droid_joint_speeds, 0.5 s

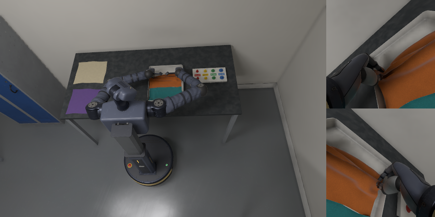R joints 77 65 -100 99 47 -41 56, 575 -351 53, 2 0 -100, 100 -1 2, 0, tips 15 41 123, 17 55 123, 6 45 63, -11 43 56, -22 42 51. L joints 65 -4 -85 71 27 -78 78, 580 -127 52, 3 0 -100, -100 1 -3, 0, tips 8 -42 122, 17 -51 124, 6 -45 63, -10 -43 56, -22 -42 51. Torso joints 751. Base. Camera -626 -380 1734, 46 9 -88, 1 -100 -9

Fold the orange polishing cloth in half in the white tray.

[0.13, 0.02, 0.06, 0.04, 0.15, -0.11, -0.12, 1.00, 0.000, 0.000, 0.000, 0.000, 0.000, 0.000, 0.000, 0.000, 0.000, 0.000, 0.000, 0.000, 0.000, 0.000, 0.000, 0.21, 0.02, -0.06, 0.05, 0.19, -0.03, 0.02, 1.00, 0.000, 0.000, 0.000, 0.000, 0.000, 0.000, 0.000, 0.000, 0.000, 0.000, 0.000, 0.000, 0.000, 0.000, 0.000, 0.000, 0.000, 0.000, 0.000]
